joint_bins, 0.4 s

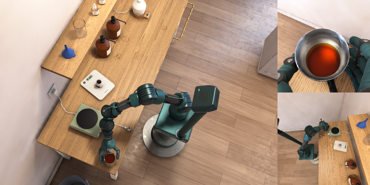R joints -37 38 93 -54 25 44, 357 567 68, -35 65 -67, 88 47 0, 89, tips 0 -53 145, 35 54 147, 12 54 147, -12 54 147, -35 54 147. Camera 194 789 1797, 8 -39 -92, -93 -37 7

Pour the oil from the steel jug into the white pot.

128 128 128 128 128 128 162 128 136 128 128 123 128 128 122 128 128 123 128 128 123 128
